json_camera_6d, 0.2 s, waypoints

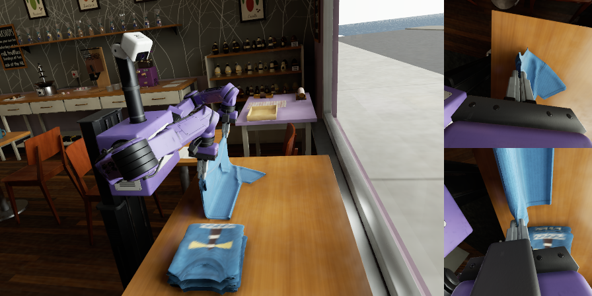R -72 96 1088, -9 92 39, 98 16 -15, 4. L 15 -65 1480, -9 91 40, 98 16 -15, 4. Base. Camera 1444, -11 -93 -35
{"right": {"position": [-0.072, 0.096, 1.088], "rotation": [0.202, -0.370, 0.907, 0.975, 0.159, -0.152], "gripper": 0.004}, "left": {"position": [0.015, -0.065, 1.480], "rotation": [0.202, -0.372, 0.906, 0.975, 0.162, -0.151], "gripper": 0.004}, "base": [0.000, 0.000, 0.000]}

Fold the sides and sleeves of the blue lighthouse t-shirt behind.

{"right": {"position": [-0.058, 0.098, 1.085], "rotation": [0.202, -0.367, 0.908, 0.971, 0.199, -0.135], "gripper": 0.000}, "left": {"position": [0.029, -0.063, 1.478], "rotation": [0.202, -0.368, 0.908, 0.970, 0.201, -0.135], "gripper": 0.000}, "base": [0.000, 0.000, 0.000]}
